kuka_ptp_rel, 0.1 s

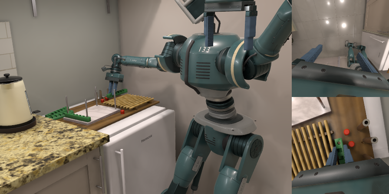R joints 122 128 -105 74 -92 88 -70, 138 -711 63, 32 11 -94, 31 -95 0, 21. L joints -8 139 20 77 137 -105 6, 389 412 454, 0 0 -100, 0 -100 0, 110. Torso joints 412. Base. Camera 960 920 535, -53 -81 -27, -83 56 -4

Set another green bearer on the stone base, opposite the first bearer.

R: PTP_REL {A1 -0.55, A2 0.60, A3 1.48, A4 3.34, A5 -0.65, A6 0.08, A7 6.29}
R: GRIP(11.2)
L: PTP_REL {A1 -0.02, A2 0.08, A3 0.04, A4 -0.16, A5 0.04, A6 -0.11, A7 -0.05}
SET_torso({t1 -0.8})
